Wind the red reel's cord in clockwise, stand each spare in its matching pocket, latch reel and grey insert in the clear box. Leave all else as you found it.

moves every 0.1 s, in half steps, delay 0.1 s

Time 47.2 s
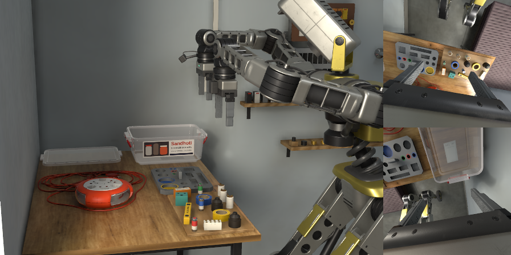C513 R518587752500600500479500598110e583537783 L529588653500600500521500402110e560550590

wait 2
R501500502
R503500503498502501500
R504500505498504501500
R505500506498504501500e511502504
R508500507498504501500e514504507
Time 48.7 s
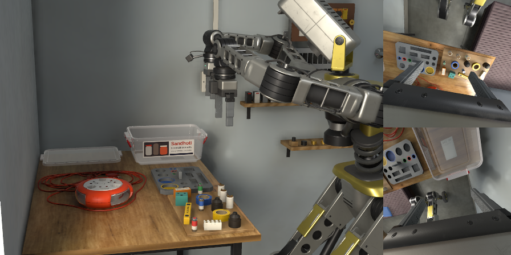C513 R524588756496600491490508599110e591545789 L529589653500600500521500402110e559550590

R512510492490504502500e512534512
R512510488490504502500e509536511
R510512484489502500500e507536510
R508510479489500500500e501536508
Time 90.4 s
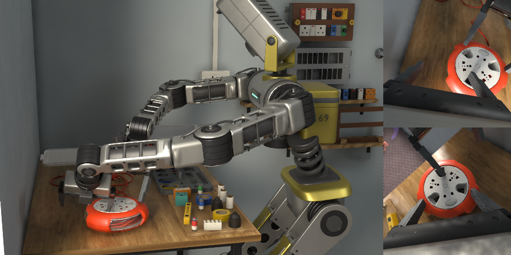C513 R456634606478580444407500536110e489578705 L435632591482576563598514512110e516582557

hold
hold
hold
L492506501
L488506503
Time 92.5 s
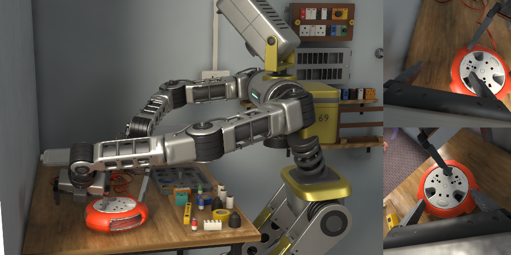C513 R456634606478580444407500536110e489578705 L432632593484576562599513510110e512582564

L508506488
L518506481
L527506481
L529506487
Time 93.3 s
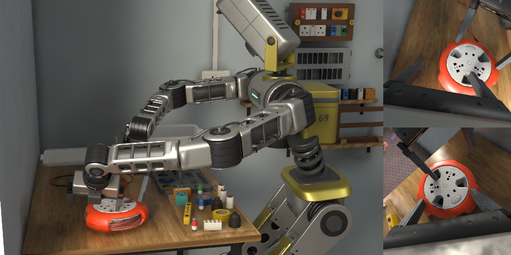C513 R456634606478580444407500536110e489578705 L442632591483576562598514511109e521582552

L525506517
L522506519
L512506512
L502508504
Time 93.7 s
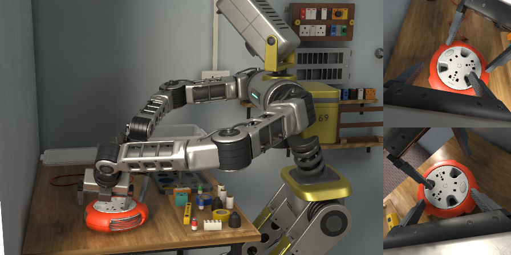C513 R456634606478580444407500536110e489578705 L447632594483576562598513511109e526582547

L488508488
L478506477
L470504478
L466502483
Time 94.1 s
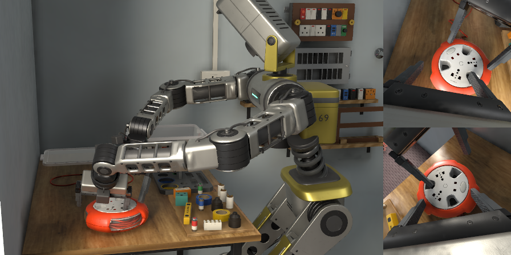C513 R456634606478580443407500536110e489578705 L445632592483576562599513510110e525582548

L462504489
L464504492
L476504496
hold
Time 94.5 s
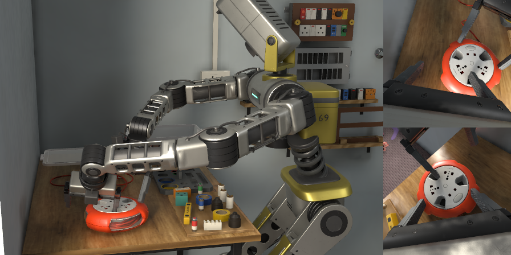C513 R456634606478580443407500536110e489578705 L439632590483576563599513510110e519582554

hold
hold
hold
L495506498
L490506498
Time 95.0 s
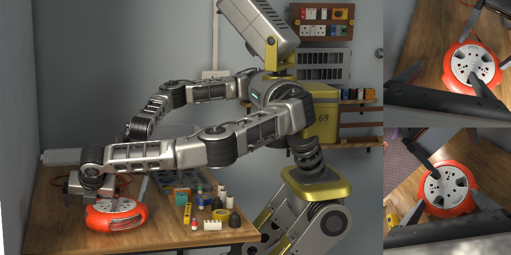C513 R456634606478580443407500536110e489578705 L438632590483576562599513510110e519582555

L487506500
L485504500
L484504503
L484504503
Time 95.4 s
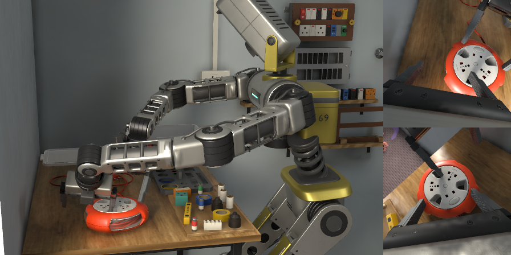C513 R456634606478580443407500536110e489578705 L436632590483576562599513510110e517582557

L486506504
L485506505
L485506505
L485504505
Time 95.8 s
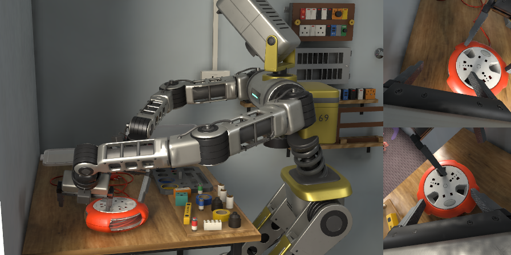C513 R456634606478580443407500536110e489578705 L434632591484576562599513510110e514582560

L485506507
L486508508
L484508509
L485508511
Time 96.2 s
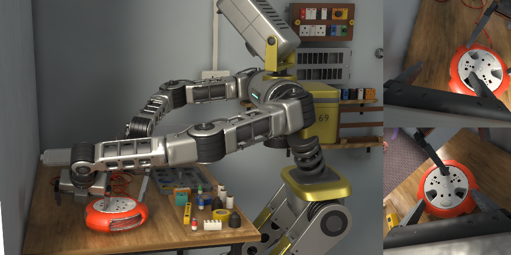C513 R456634606478580443407500536110e489578705 L433632592484577562599513510110e512582562

L485508511
L485508511
L486508513
L484508514
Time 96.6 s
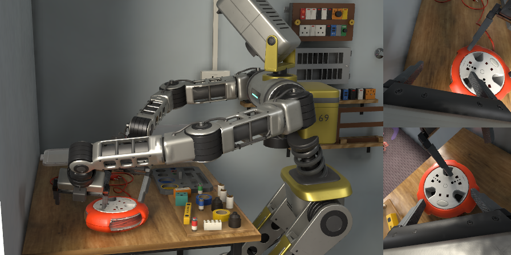C513 R456634606478580443407500536110e489578705 L431632594484577562599512510110e511582565

L487508515
L487508515
L488508517
L489508518
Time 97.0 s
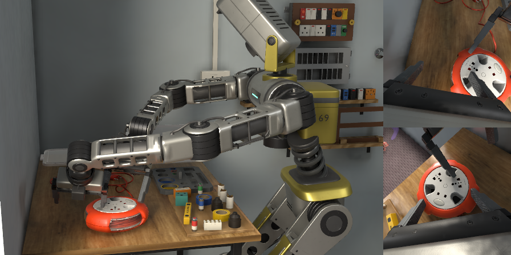C513 R456634606478580444407500536110e489578705 L430632596485577562599512509110e510582567

L488508521
L489510525
L493510519
L494510520
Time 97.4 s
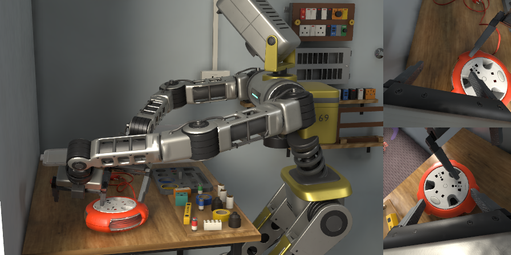C513 R456634606478580444407500536110e489578705 L430632598484577562599513509110e509582568

L496510520
L497510517
L497510517502498499500
L498510519
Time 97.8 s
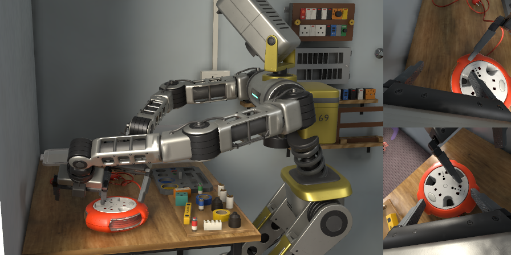C513 R456634606478580444407500536110e489578705 L430632601484577562599513509110e510582567

L499510518
L500510515
L500510515
L500510515
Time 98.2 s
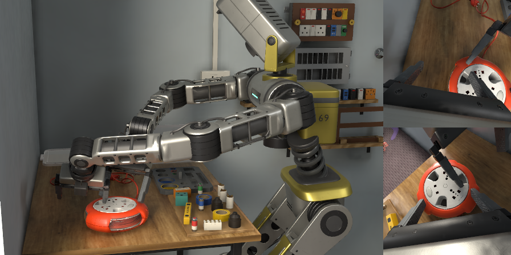C513 R456634606478580444407500536110e489578705 L430632603484577562599512509110e510582566

L501510513
L502510514
L504510514
L503510512
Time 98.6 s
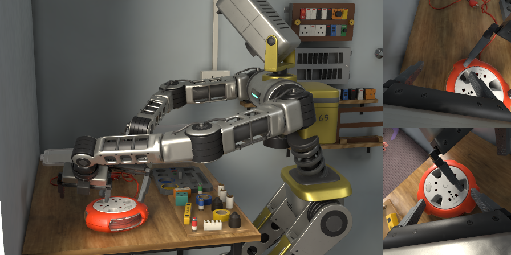C513 R456634606478580444407500536110e489578705 L432632606484577562599512509110e511582564

L503510512
L506510513
L506510513
L506510513
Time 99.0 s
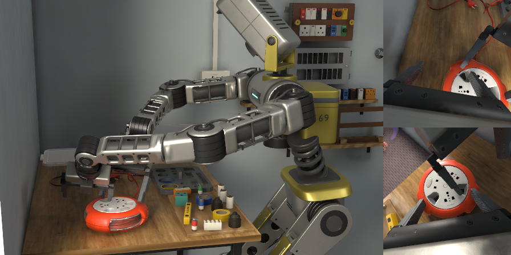C513 R456634607478580444407500536110e489578705 L434632607484577562599512509110e512582562

L507510510
L509510509
L510510507
L509510505
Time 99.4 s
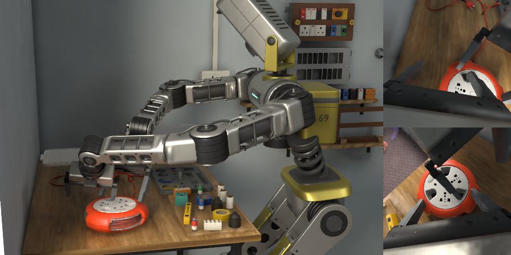C513 R456634607478580444407500536110e489578705 L436632609484577562599513510110e514582560

L509510505
L511510504
L511510504
L511508504
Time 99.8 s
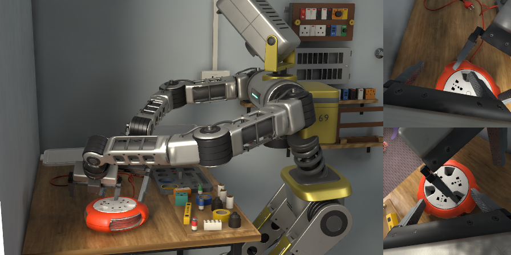C513 R456634607478580444407500536110e489578705 L438632609484577562599513510109e516583558

L512508503
L514508502
L513508500
L513508500e510496489
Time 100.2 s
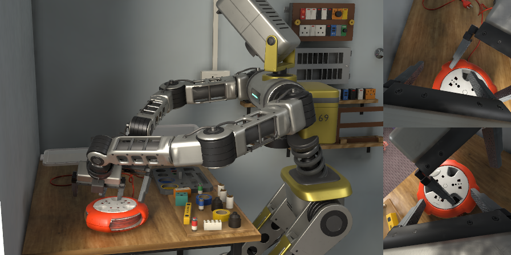C513 R456634607478580444407500536110e489577705 L440632609483577562599514510109e518583555

L513510500e510496489
L512508501e508496490
hold
hold
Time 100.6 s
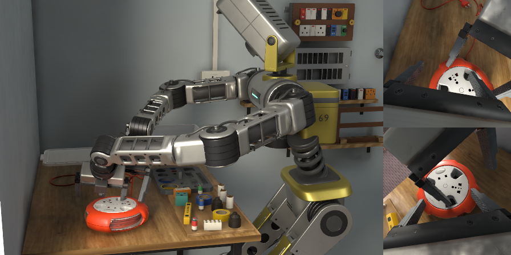C513 R456634607478580444407500536110e489578705 L442632608483577562599514510109e520582553

hold
L514508492
L527508481
L529508472
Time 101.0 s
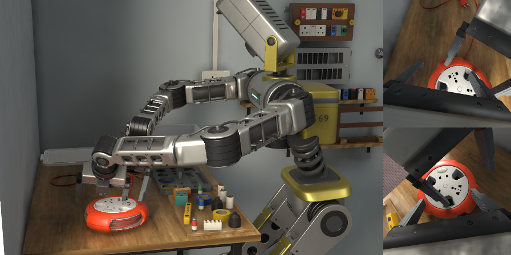C513 R456634607478580444407500536110e489578705 L444632607483576562599513510109e520581552

L524510465
L515510460
L508510459
L499510459
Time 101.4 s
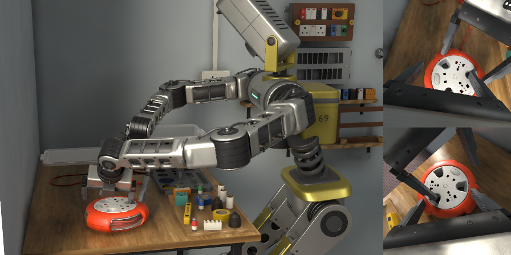C513 R456634607478580444406500535110e489578705 L448632602483576563599513511109e526581547

L491510456
L481510458
L477510464
L483510477
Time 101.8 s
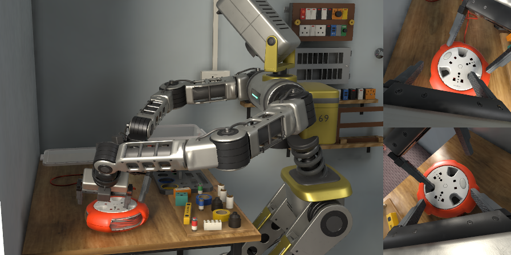C513 R456634607478580444407500536110e489578705 L446632594483576563599513511110e525582548

hold
hold
hold
L480506489
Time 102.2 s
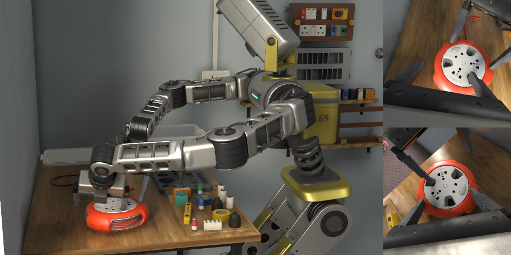C513 R456634607478580444407500536110e489578705 L444632592484576563599512511110e524582549

L462506484
L454506490
L453506499
L454504510
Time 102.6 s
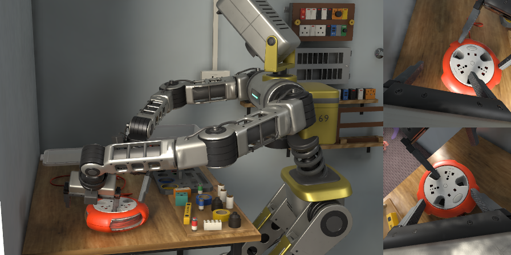C513 R456634607478580444407500536110e489578705 L438632590484576563599512510110e519582554

L458504519
L463504530
L471506537
L479506540
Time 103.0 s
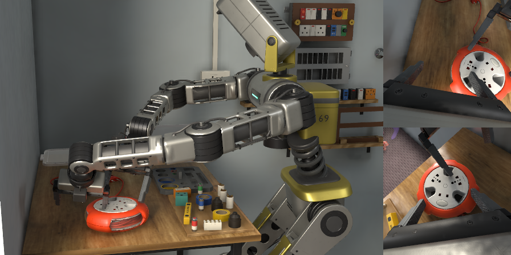C513 R456634607478580444407500536110e489578705 L431632595484577562599512510110e511582565

L489506543
L499508542
L506508541
L505508531
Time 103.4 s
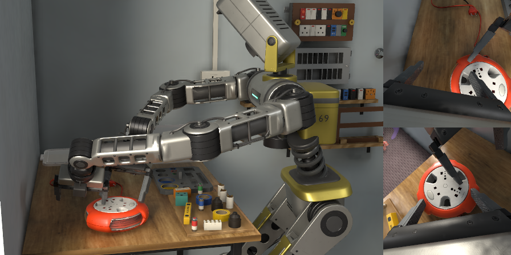C513 R456634607478580444407500536110e489578705 L430632602484577562599513510110e510582566

hold
hold
hold
L511508519
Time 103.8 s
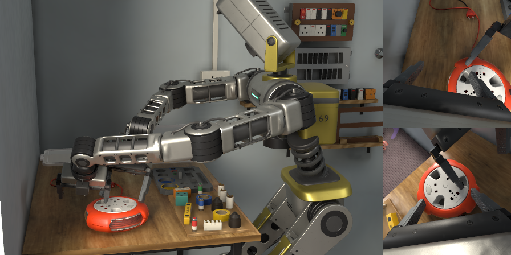C513 R456634607478580444407500536110e488578705 L431632604484577562599513509110e511582565

L524508529
L537510529
L546512523
L551512512
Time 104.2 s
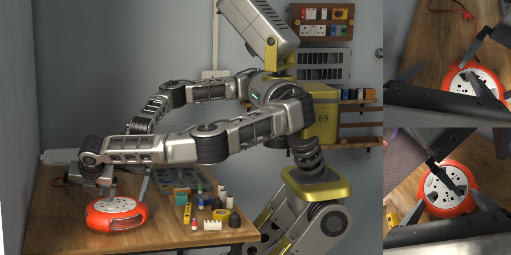C513 R456634607478580444407500536110e488577705 L436631607482577561598515510108e514582560

L553514500
L550512488e535494462
L548514476
L534518463
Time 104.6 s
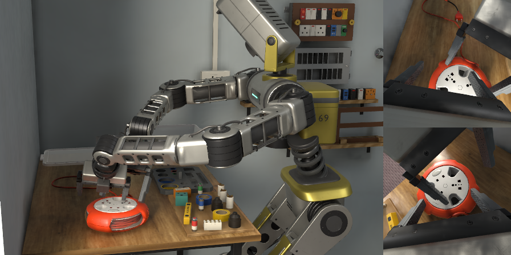C513 R456634607478580444407500536110e489577705 L443631607482576562598515511109e521581551

L521518455
L514518448
L499516445
L485516448
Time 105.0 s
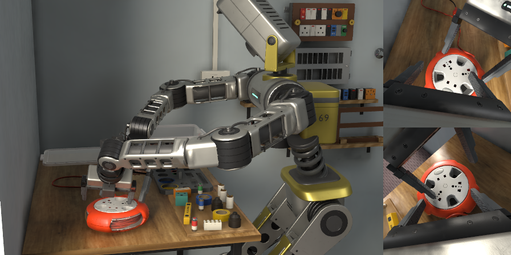C513 R457634607478580444407500536110e489578705 L448631600483575564598513512110e526581547

L477514453
L481514469
L491506491
hold
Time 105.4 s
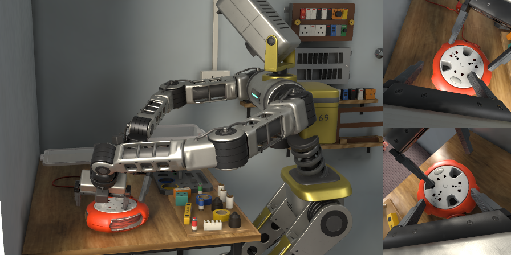C513 R456634607478580444407500536110e489577705 L445632593484576563599512511110e524582549

hold
L503506503
L513506514
L516508526
L511506530
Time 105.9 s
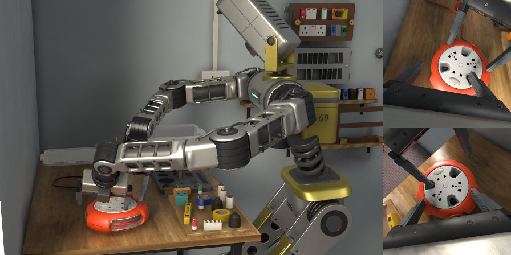C513 R456634607478580444407500536110e489577705 L447632594484576562599513511110e526581547

L506506532
L499506531
L491506533
L486506533
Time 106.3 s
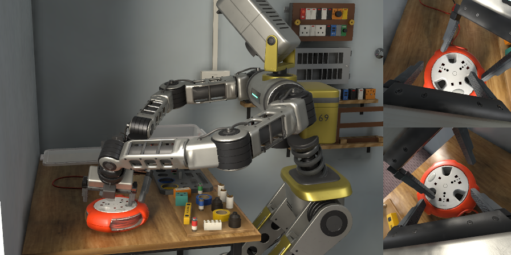C513 R456634607478580444407500536110e489577705 L448632600483577562599513511110e526581547

L481506531
L476508524
L481506515
L493506503
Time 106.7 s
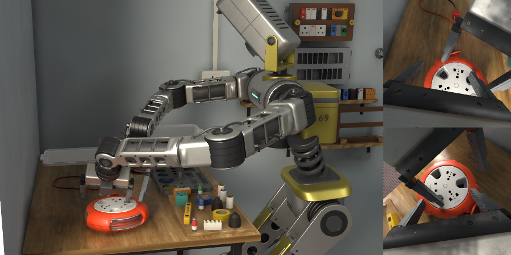C513 R456634607478580444407500536110e489577705 L445632607484577562599512510110e522582551

L505506487
L513506476
L515504469
L512504468
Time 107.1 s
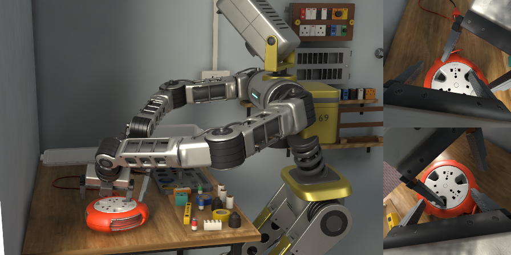C513 R456634607478580444407500536110e489577705 L447632606484577562599513510110e523582550

L506504464
L502506466
L498506477
hold
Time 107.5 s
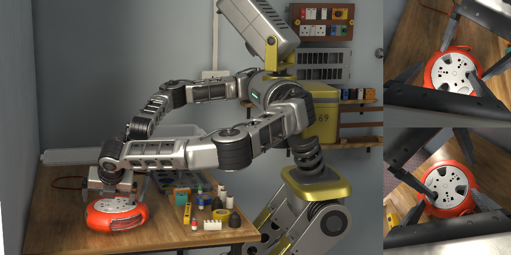C513 R456634607478580444407500536110e489577705 L449632599483576562599513510110e527582547

hold
hold
L496506495
L494506492
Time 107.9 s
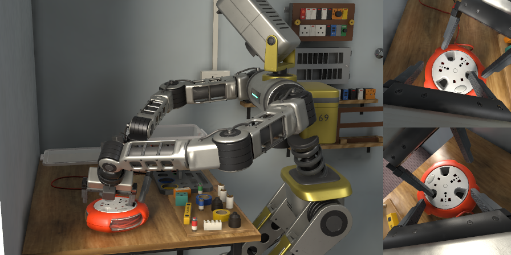C513 R456634607478580444407500536110e489578705 L449632598484576562599513511110e527582547

L494506487
L493506485
L492506486
L492506486
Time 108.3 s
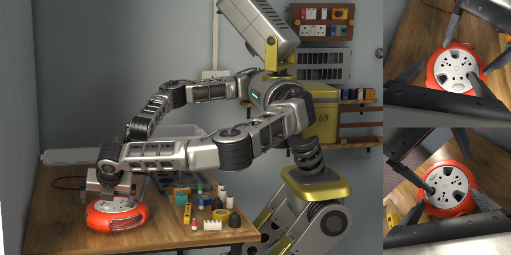C513 R456634607478580444407500536110e489578705 L448632596484576563599513511110e527582547

L492506486
L490506487
L490506487
L488506488
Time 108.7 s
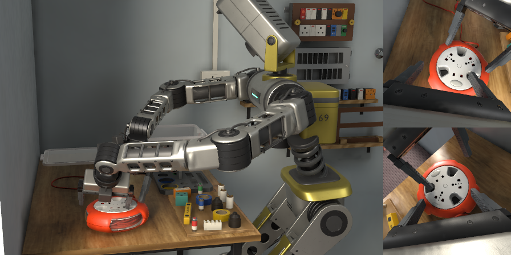C513 R456634606478580443407500536110e489578705 L447632594484576563599512511110e526582547

L488504488
L488504488
L485504487
L485504487
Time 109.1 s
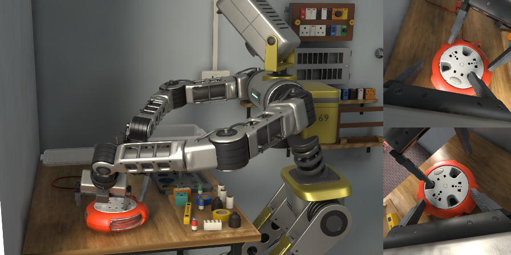C513 R456634606478580443407500536110e489578705 L445632592484576563599512511110e525582548

L485504487
L483504488
L483506488
L483506488
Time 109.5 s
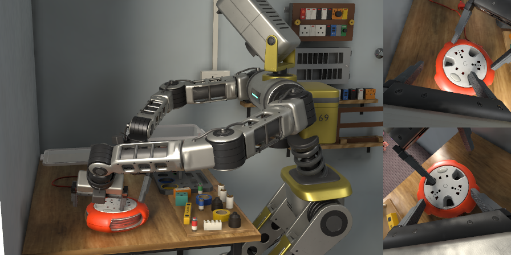C513 R456634606478580443407500536110e489578705 L443632591484576563599512511110e523582550

L482506489
L482506489
L481504491
L481504491
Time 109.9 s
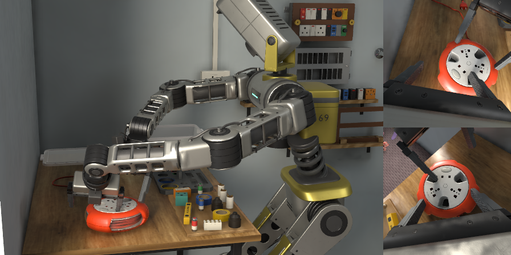C513 R456634606478580443407500536110e489578705 L441632590484576563599512511110e521582552

L481504493
L482504495
L481504498
L479504498
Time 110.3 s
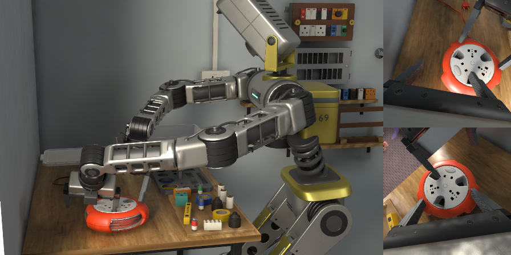C513 R456634606478580443407500536110e489578705 L439632590484576563599512510110e519582555

L479504498
L480504500
L481502502
L481502506
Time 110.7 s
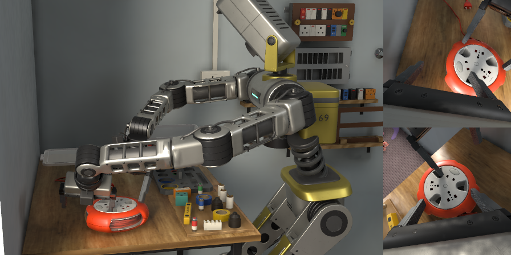C513 R456634606478580444407500536110e489578705 L436633590484577562599512510110e516582558

L481502506
L481504506
L482504508
L482504508
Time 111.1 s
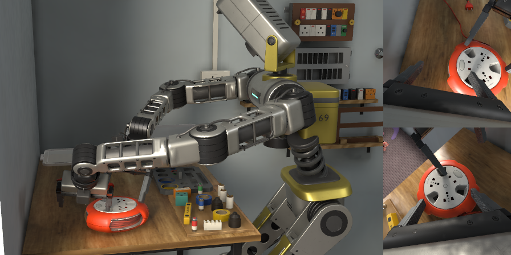C513 R456634606478580443407500536110e489578705 L434632591485577562599512510110e514582561

L483504510
L483504510
L483506510
L483504512
